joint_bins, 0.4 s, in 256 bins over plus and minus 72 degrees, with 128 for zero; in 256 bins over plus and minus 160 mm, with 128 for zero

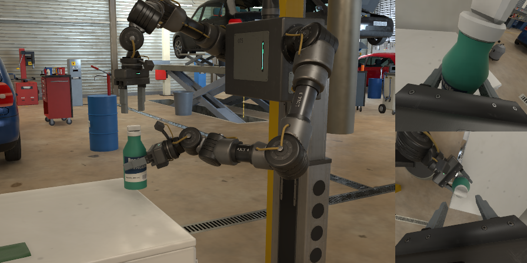R joints 112 -10 -116 65 -72 32 45, 575 20 281, 0 0 -100, 86 50 0, 66. L joints 30 22 -67 103 17 -41 35, 587 13 107, 82 -46 -34, -49 -87 0, 70. Torso joints 839. Camera 984 1262 434, -45 -88 -17, -89 45 0

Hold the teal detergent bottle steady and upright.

120 128 127 129 132 120 130 153 128 128 128 128 128 128 128 139 128
